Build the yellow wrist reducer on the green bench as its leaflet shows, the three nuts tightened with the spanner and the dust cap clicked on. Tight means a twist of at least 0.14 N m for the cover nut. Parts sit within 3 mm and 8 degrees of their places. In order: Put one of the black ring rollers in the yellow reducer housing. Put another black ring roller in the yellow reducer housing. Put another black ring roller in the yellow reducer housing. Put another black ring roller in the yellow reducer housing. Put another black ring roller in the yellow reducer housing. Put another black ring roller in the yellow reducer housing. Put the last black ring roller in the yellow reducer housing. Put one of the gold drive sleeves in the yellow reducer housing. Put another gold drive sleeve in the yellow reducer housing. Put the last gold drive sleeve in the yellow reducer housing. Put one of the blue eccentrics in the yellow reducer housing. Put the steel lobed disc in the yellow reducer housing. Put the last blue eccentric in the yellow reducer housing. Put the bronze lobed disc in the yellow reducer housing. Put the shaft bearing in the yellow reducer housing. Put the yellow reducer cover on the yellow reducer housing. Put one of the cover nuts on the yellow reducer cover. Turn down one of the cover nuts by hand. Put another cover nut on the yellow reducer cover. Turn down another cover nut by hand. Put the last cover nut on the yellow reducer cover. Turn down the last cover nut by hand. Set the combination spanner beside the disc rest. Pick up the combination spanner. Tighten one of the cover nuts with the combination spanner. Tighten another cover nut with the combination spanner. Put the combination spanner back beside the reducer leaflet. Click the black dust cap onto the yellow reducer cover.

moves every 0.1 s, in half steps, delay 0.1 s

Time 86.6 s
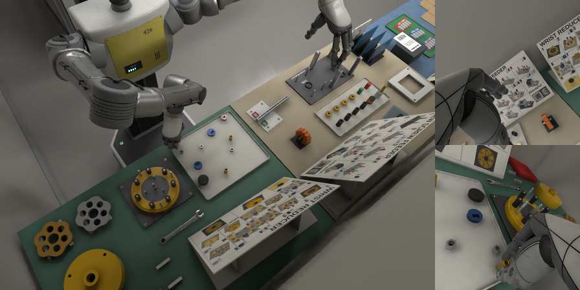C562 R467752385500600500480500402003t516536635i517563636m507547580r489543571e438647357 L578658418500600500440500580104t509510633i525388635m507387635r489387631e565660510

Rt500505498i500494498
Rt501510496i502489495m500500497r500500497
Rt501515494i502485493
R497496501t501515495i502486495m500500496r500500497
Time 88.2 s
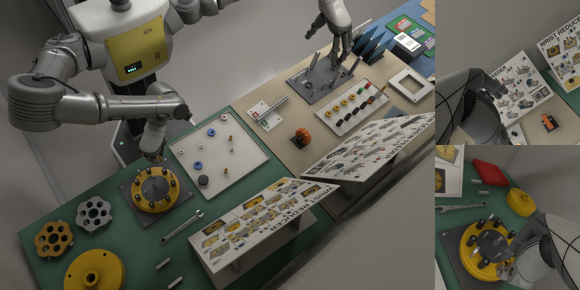C562 R452730354500600501457501410001t516537634i518560635m507548568r489547560e399634344 L578658418500600500440500580104t509510633i525388635m507387635r489387631e565660510

R473528451497512501500t501515495
R487536478t501515495
R498524496t501515495
R499508502t501514495
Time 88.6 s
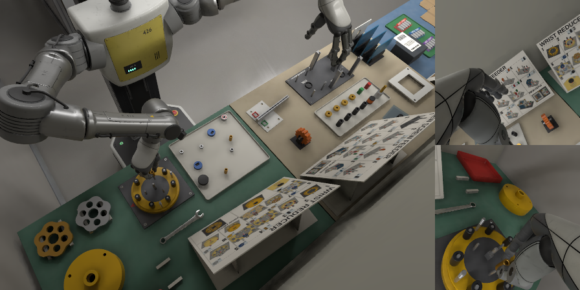C562 R449736348500600500453500412001t516537634i518561635m507548568r489547561e396637342 L578658418500600500440500580104t509510633i525388635m507387635r489387631e565660510

Rt501514495
Rt501514495
Rt501515496
R496502502t501515496
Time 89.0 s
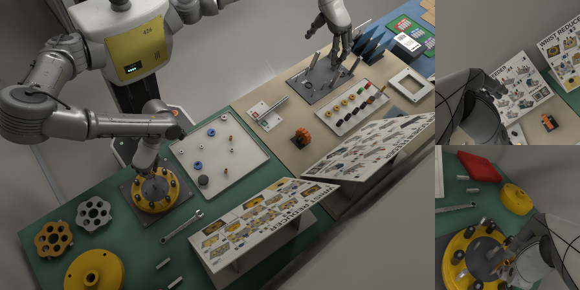C562 R449736348500600500453500412001t516537634i518561635m507548568r489547561e397638341 L578658418500600500440500580104t509510633i525388635m507387635r489387631e565660510

R493506503t502515495
R493510503t502515495
R496510502
R497508501
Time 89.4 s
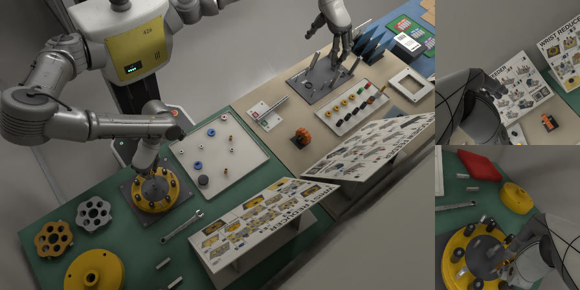C562 R448738348500600500453500412001t516538634i518561635m507548568r489547561e397639341 L578658418500600500440500580104t509510633i525388635m507387635r489387631e565660510

R498508499
R497510501
R497510501
R497510501
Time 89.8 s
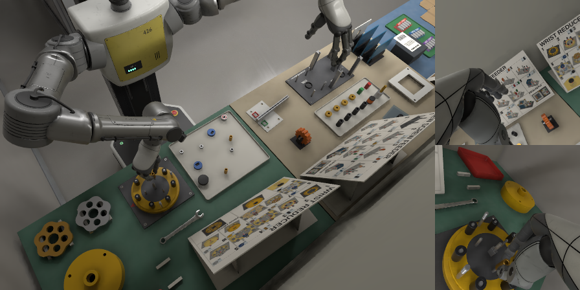C562 R448740348500600500453500412001t516538634i518561635m507548568r489547561e399640341 L578658418500600500440500580104t509510633i525388635m507387635r489387631e565660510

R497510501
R497510501
R497508501
R497508501e507504500
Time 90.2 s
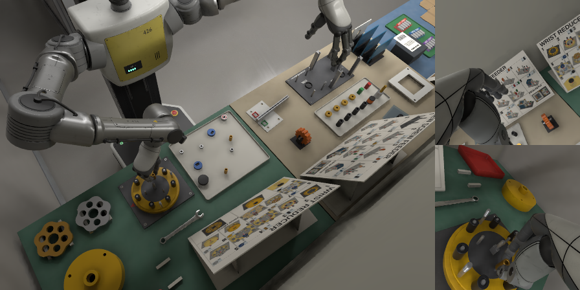C562 R448743348500600500453500412001t516538634i518561635m507548568r489547561e400642340 L578658418500600500440500580104t509510633i525388635m507387635r489387631e565660510

R496510502e507502500
R496510502
R497508501
R497504501
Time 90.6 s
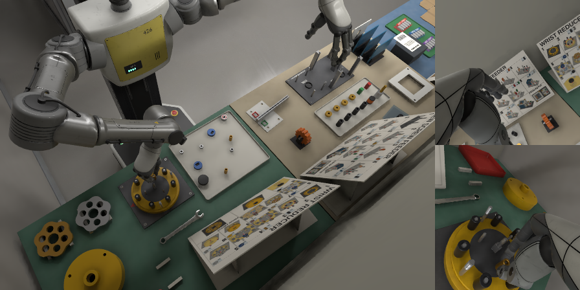C562 R448745348500600500453500412001t516538634i518561635m507548568r489547561e401643340 L578658418500600500440500580104t509510633i525388635m507387635r489387631e565660510

hold
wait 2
Rt502511497i501489497
Rt500504499i500496499
Rt500499500i500500499
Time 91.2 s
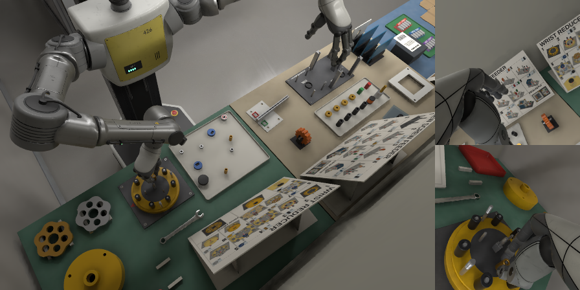C562 R448745348500600500453500412001t516538634i518561636m507548568r489547561e401643340 L578658418500600500440500580104t509510633i525388635m507387635r489387631e565660510

Ri500500499
Rt500499500i500501500
hold
Rt499497500i500503500
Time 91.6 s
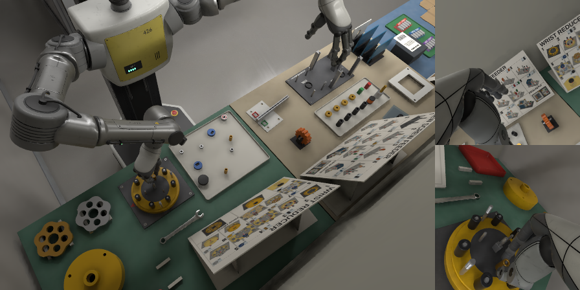C562 R448745348500600500453500412004t516536634i518563636m507548568r489547561e401643340 L578658418500600500440500580104t509510633i525388635m507387635r489387631e565660510

hold
Ri500503500m500500501
Rt500500499i499502500m500499505r500498505
R497496501t500501500r500497507
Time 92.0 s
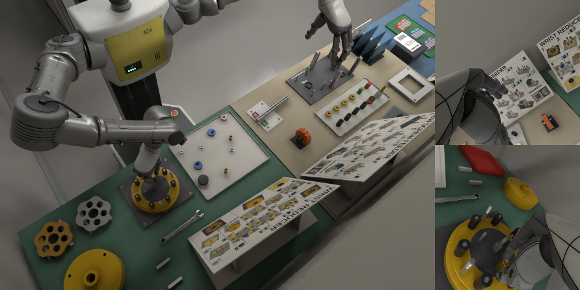C562 R448745348500600500453500412008t516533634i518566636m507548568r489547561e401643340 L578658418500600500440500580104t509510633i525388635m507387635r489387631e565660510

R497480501i499501500m499499508r500497507
R499458502t500499500i500502500r500499505
R514436504500498500500t499497500i499503500m500500505r500500504
R534428506500494500500
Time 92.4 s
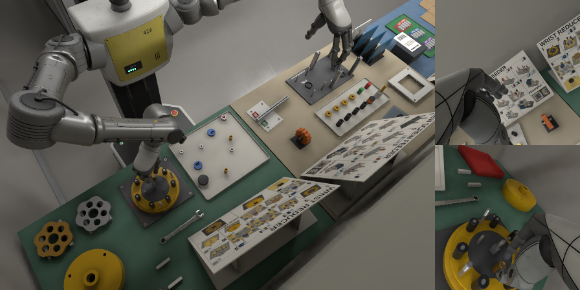C562 R448741348500600500453500412008t516534634i517568636m507547577r489543569e399640341 L578658418500600500440500580104t509510633i525388635m507387635r489387631e565660510

R561448511500486500500m500500502
R587476515500476500500
R602496517500472500500e575506519
R605500519501472498500e577508523
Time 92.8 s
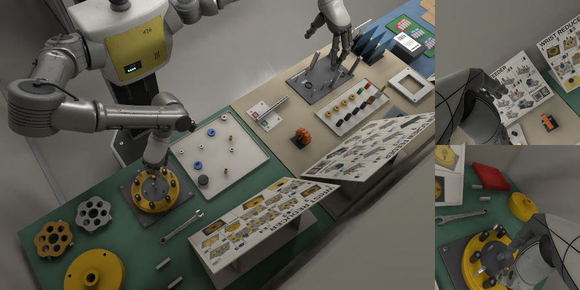C562 R461731350499600500462500408012t515531634i516570636m507547579r489544571e405636345 L578658418500600500440500580104t509510633i525388635m507387635r489387631e565660510

R607498520501472498500e574510524
R607498520499472497500e572516525
R605500519499474497500e569520525
R604502518499474497500e566522526
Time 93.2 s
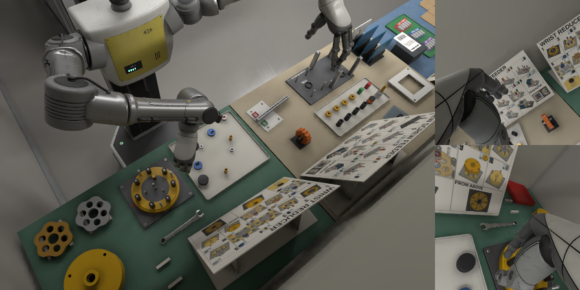C562 R484730354499600500481500402012t515531634i516571636m507547580r489544571e420637350 L578658418500600500440500580104t509510633i525388635m507387635r489387631e565660510

R598504520500470496500
R587512518500470496500
R567532513499480497500
R547552507
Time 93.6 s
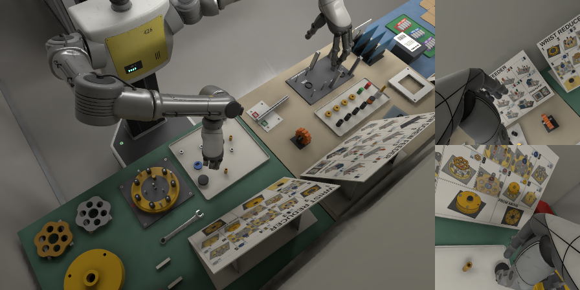C562 R505732358499600501501501400012t515531634i516571636m507547580r489544571e433642355 L578658418500600500440500580104t509510633i525388635m507387635r489387631e565660510

R526560504
R508552502
R497530501
hold
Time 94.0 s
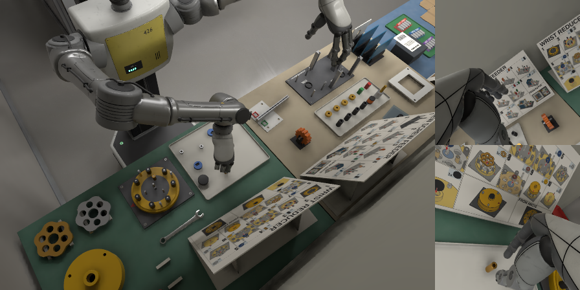C562 R512744360499600500504500400012t515531634i516571636m507547580r489544571e440651357 L578658418500600500440500580104t509510633i525388635m507387635r489387631e565660510

hold
hold
R505514496
R508530491
